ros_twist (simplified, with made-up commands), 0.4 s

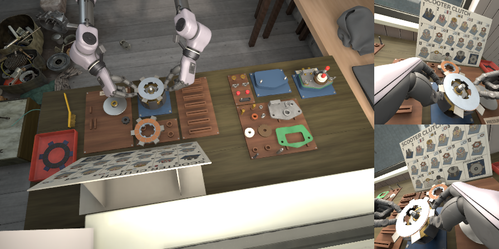R 357 -55 91, 2 81 -58, 98 -14 -16, 6, tips 16 31 124, 22 60 125, 5 45 63, -12 43 55, -28 40 51. L 356 81 92, 2 -74 -68, -98 -16 14, 7, tips 15 -31 124, 22 -60 126, 5 -45 62, -12 -43 56, -28 -40 51. Base. Camera 862 83 814, -41 6 -91, 15 99 0

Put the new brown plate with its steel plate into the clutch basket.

right_twist: {linear: {x: 0.001, y: 0.000, z: -0.038}, angular: {x: -0.06, y: -0.01, z: 0.00}}
right_gripper: {position: 0.000}
right_thumb: {thumb_x: 0.000, thumb_y: 0.000, thumb_z: 0.000}
right_index: {index_x: 0.000, index_y: 0.002, index_z: 0.003}
right_middle: {middle_x: 0.000, middle_y: 0.000, middle_z: 0.000}
right_ring: {ring_x: 0.000, ring_y: 0.000, ring_z: 0.000}
right_little: {little_x: 0.000, little_y: 0.000, little_z: 0.000}
left_twist: {linear: {x: 0.003, y: 0.000, z: -0.039}, angular: {x: 0.05, y: -0.01, z: 0.00}}
left_gripper: {position: 0.000}
left_thumb: {thumb_x: 0.000, thumb_y: 0.000, thumb_z: 0.000}
left_index: {index_x: 0.000, index_y: 0.003, index_z: -0.001}
left_middle: {middle_x: 0.000, middle_y: 0.000, middle_z: 0.000}
left_ring: {ring_x: 0.000, ring_y: 0.000, ring_z: 0.000}
left_little: {little_x: 0.000, little_y: 0.000, little_z: 0.000}
cmd_vel: {linear: {x: 0.000, y: 0.000}, angular: {z: 0.000}}
